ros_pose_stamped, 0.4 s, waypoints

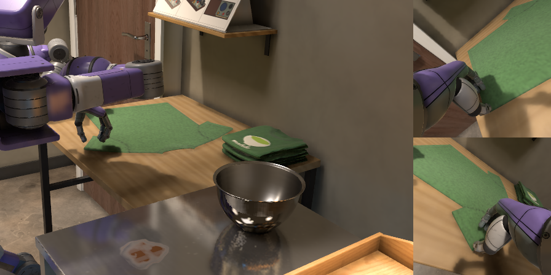R 356 105 37, 0 0 -100, 99 -13 0, 33, tips 15 23 124, 21 71 125, 4 71 125, -12 72 122. L 485 402 37, 0 0 -100, -99 12 0, 34, tips 15 -22 124, 21 -71 125, 4 -71 125, -12 -72 122. Base. Camera -237 -1280 628, 55 75 -36, 82 -58 5
right_pose: {position: {x: 0.3560, y: 0.1046, z: 0.0370}, orientation: {x: -0.751, y: -0.660, z: -0.001, w: 0.001}}
right_gripper: {position: 0.0333}
right_thumb: {thumb_x: 0.0148, thumb_y: 0.0230, thumb_z: 0.1240}
right_index: {index_x: 0.0209, index_y: 0.0714, index_z: 0.1250}
right_middle: {middle_x: 0.0041, middle_y: 0.0712, middle_z: 0.1248}
right_ring: {ring_x: -0.0124, ring_y: 0.0722, ring_z: 0.1217}
left_pose: {position: {x: 0.4851, y: 0.4020, z: 0.0372}, orientation: {x: -0.662, y: 0.750, z: 0.002, w: 0.002}}
left_gripper: {position: 0.0337}
left_thumb: {thumb_x: 0.0152, thumb_y: -0.0224, thumb_z: 0.1245}
left_index: {index_x: 0.0209, index_y: -0.0711, index_z: 0.1254}
left_middle: {middle_x: 0.0042, middle_y: -0.0712, middle_z: 0.1247}
left_ring: {ring_x: -0.0123, ring_y: -0.0721, ring_z: 0.1216}
base: {forward: 0.0000, left: 0.0000, turn_left: 0.000}

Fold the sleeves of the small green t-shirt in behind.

right_pose: {position: {x: 0.3571, y: 0.1052, z: 0.0156}, orientation: {x: -0.751, y: -0.661, z: -0.001, w: 0.000}}
right_gripper: {position: 0.0336}
right_thumb: {thumb_x: 0.0146, thumb_y: 0.0227, thumb_z: 0.1240}
right_index: {index_x: 0.0209, index_y: 0.0716, index_z: 0.1251}
right_middle: {middle_x: 0.0041, middle_y: 0.0714, middle_z: 0.1248}
left_pose: {position: {x: 0.4869, y: 0.4008, z: 0.0157}, orientation: {x: -0.662, y: 0.750, z: 0.002, w: 0.002}}
left_gripper: {position: 0.0340}
left_thumb: {thumb_x: 0.0153, thumb_y: -0.0221, thumb_z: 0.1245}
left_index: {index_x: 0.0209, index_y: -0.0716, index_z: 0.1253}
left_middle: {middle_x: 0.0042, middle_y: -0.0714, middle_z: 0.1248}
left_ring: {ring_x: -0.0124, ring_y: -0.0720, ring_z: 0.1217}
